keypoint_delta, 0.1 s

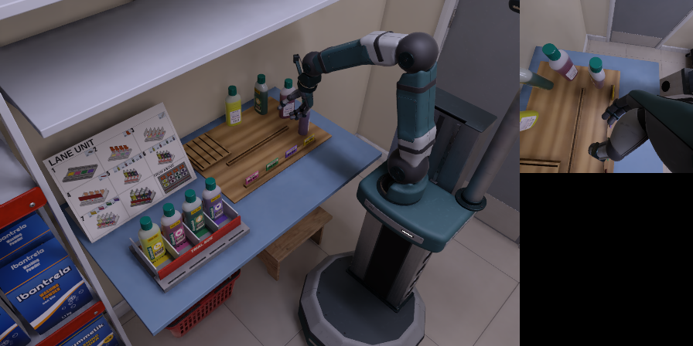R 104 955 1215, -71 70 4, 69 69 21, 48, tips 15 15 125, 21 78 125, 4 78 125. Base. Camera 2022, 1 72 69, 100 -1 0

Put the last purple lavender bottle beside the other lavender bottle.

R504493502496497509504504504t500499500i500500500m500501500 B500500500
